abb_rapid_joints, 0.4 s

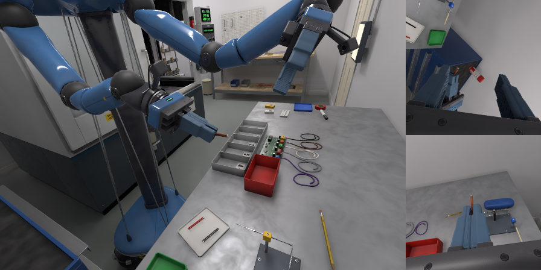R joints -44 40 66 11 -41 169, 626 342 338, 57 71 -41, 78 -63 0, 3. L joints 45 54 64 59 -110 -133, 628 505 430, 51 -63 -58, 68 -12 72, 70. Torso joints 818. Camera 955 287 516, -87 11 -48, 18 98 -11
T_ROB_R: MoveAbsJ [-43.7,40.2,65.7,10.5,-40.6,168.8], vmax, fine, tool0;
T_ROB_R: g_MoveTo 3.3;
T_ROB_L: MoveAbsJ [44.8,53.6,64.1,59.4,-110.3,-132.9], vmax, fine, tool0;
T_ROB_L: g_MoveTo 70.3;
Set_torso [817.9];

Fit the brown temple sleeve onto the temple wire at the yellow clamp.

T_ROB_R: MoveAbsJ [-43.7,40.4,65.6,10.6,-40.7,168.8], vmax, fine, tool0;
T_ROB_R: g_MoveTo 0.5;
T_ROB_L: MoveAbsJ [44.7,53.7,64.2,59.4,-110.3,-132.7], vmax, fine, tool0;
Set_torso [811.7];
